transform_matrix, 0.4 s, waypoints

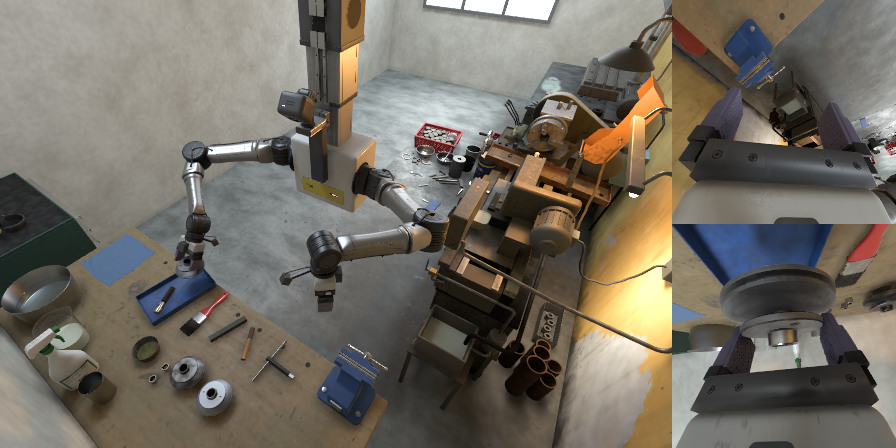R 583 -344 1032, 62 -4 -78, 6 100 0, 82. L 555 315 1304, 3 -2 -100, -78 -62 -1, 94. Base. Camera 980 621 2075, -61 -38 -70, -53 85 0
right matrix: -0.783 0.063 0.619 0.583 0.050 0.998 -0.038 -0.344 -0.620 0.001 -0.785 1.032; gripper: 0.082
left matrix: 0.621 -0.783 0.027 0.555 -0.783 -0.622 -0.023 0.315 0.035 -0.007 -0.999 1.304; gripper: 0.094
base: 0.000 0.000 0.000

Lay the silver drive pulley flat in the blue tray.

right matrix: -0.785 0.083 0.614 0.595 0.064 0.997 -0.052 -0.362 -0.616 -0.001 -0.788 1.003; gripper: 0.066
left matrix: 0.621 -0.783 0.028 0.556 -0.783 -0.622 -0.024 0.315 0.037 -0.007 -0.999 1.304
